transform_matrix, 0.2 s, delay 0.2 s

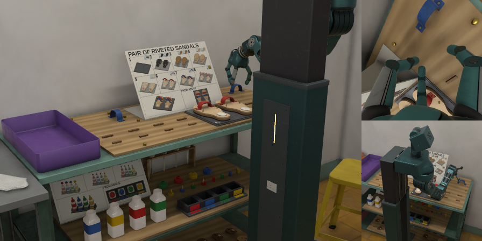R 168 595 94, 1 32 -95, 15 -94 -32, 49, tips 0 -15 152, 58 34 152, -14 8 152. Base. Camera -1282 -1023 636, 55 77 -32, 81 -58 -1
matrix: 0.989 0.150 0.015 0.168 0.137 -0.936 0.324 0.595 0.062 -0.318 -0.946 0.094; gripper: 0.049; thumb: 0.000 -0.015 0.152; index: 0.058 0.034 0.152; middle: -0.014 0.008 0.152
base: 0.000 0.000 0.000

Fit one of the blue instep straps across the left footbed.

matrix: 1.000 -0.014 0.026 0.243 -0.025 -0.878 0.478 0.646 0.016 -0.478 -0.878 0.094
